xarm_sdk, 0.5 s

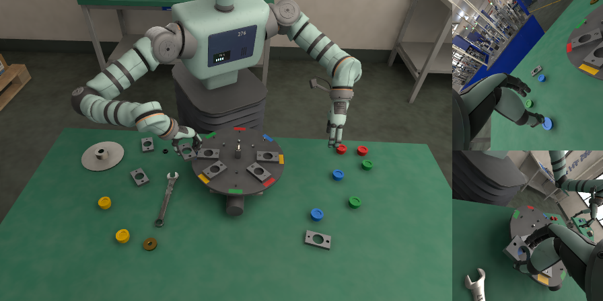R 365 -290 124, 0 -1 -100, -2 100 -1, 35, tips 13 15 104, 17 62 105, 3 62 105. L 559 101 174, 0 0 -100, -85 52 0, 51, tips 13 -7 105, 18 -71 105, 3 -71 105. Base. Camera 1055 -495 822, -64 32 -70, 45 89 -1
right.set_servo_cartesian([365.1, -290.2, 123.7, -179.3, -0.2, -179.0])
right.set_gripper_position(364)
right.move_thumb(13.1, 14.8, 104.3)
right.move_index(17.3, 61.8, 105.0)
right.move_middle(2.8, 62.1, 105.2)
left.set_servo_cartesian([558.9, 100.6, 174.0, 179.8, 0.1, -121.3])
left.set_gripper_position(537)
left.move_thumb(12.7, -7.3, 104.7)
left.move_index(17.6, -70.8, 105.3)
left.move_middle(3.3, -70.8, 105.1)
base.move(0.0, 0.0, 0.0)

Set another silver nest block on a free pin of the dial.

right.set_servo_cartesian([341.5, -177.9, 122.9, -180.0, 0.1, -166.7])
right.set_gripper_position(212)
right.move_thumb(14.8, 35.5, 99.2)
right.move_index(17.7, 47.9, 101.9)
right.move_middle(3.1, 54.6, 103.2)
left.set_servo_cartesian([559.0, 100.9, 173.9, 179.9, 0.1, -121.4])
left.set_gripper_position(542)
left.move_thumb(12.8, -7.4, 104.7)
left.move_middle(3.3, -70.5, 105.0)
